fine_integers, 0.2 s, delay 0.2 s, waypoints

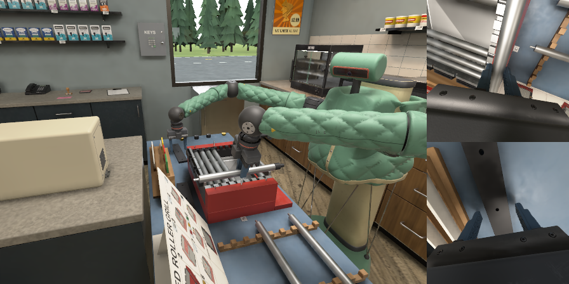R 891 -350 33, 0 1 -100, -100 -7 0, 70. L 753 260 205, 1 -30 -95, -2 95 -30, 24. Base. Camera 1038 898 613, -26 -88 -40, -96 28 0
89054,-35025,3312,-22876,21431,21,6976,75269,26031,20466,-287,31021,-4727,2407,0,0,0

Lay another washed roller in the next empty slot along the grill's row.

89039,-35012,3317,-22879,21432,16,7043,74071,18832,20496,-7932,28632,-6005,7,1,0,-4
